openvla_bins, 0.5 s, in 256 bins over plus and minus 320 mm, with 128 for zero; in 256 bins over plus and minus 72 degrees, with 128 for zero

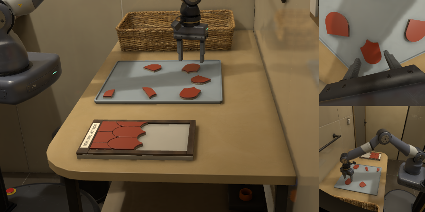R 111 -168 1556, 5 90 43, -93 -12 35, 67. Base. Camera 1355, -5 -91 -42

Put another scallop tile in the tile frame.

128 136 131 128 127 128 154 128 128 128
